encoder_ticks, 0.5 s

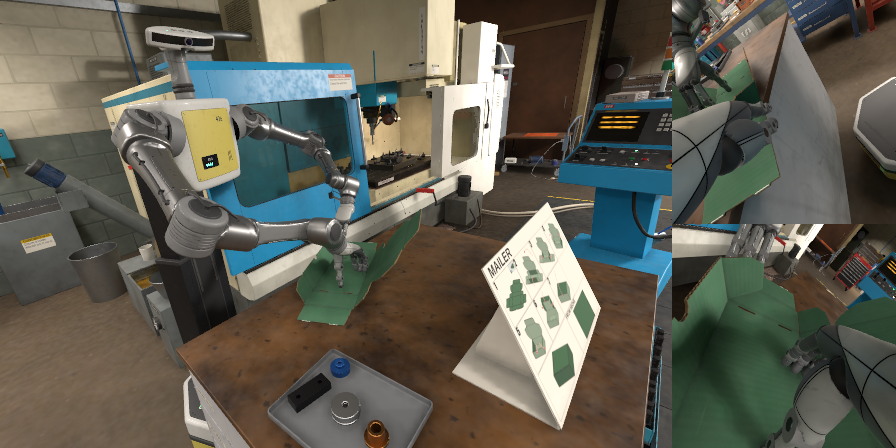R joints 51 39 -83 99 54 -33 5, 568 -26 868, 1 1 -100, 31 95 2, 91, tips 10 -3 134, 25 105 135, 7 104 135, -11 105 131. L joints 30 65 -63 114 86 -42 -49, 453 258 862, 0 0 -100, -3 100 0, 38, tips 30 -104 101, 28 -152 109, 5 -165 111, -17 -156 106. Torso joints 874. Base. Camera 867 -887 1404, -33 87 -36, 94 32 -9
2634,2492,1106,3175,2664,1669,2108,91,10,-3,134,25,105,135,7,104,135,-11,105,131,2387,2793,1334,3343,3030,1567,1486,38,30,-104,101,28,-152,109,5,-165,111,-17,-156,106,874,0,0,2048

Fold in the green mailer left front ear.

2638,2484,1097,3163,2677,1665,2102,96,10,-3,135,25,104,135,7,113,136,-11,105,131,2433,2710,1322,3315,2971,1538,1571,38,30,-104,101,29,-154,105,5,-166,109,-20,-156,105,874,0,0,2048
